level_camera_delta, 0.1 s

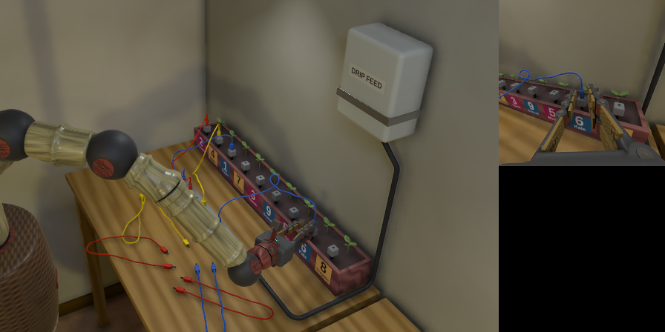R 186 979 1160, 60 17 78, 79 -1 -61, 24. Base. Camera 1141, 2 56 83, 100 -3 0

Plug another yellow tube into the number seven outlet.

R471456475490493500513 B500500500
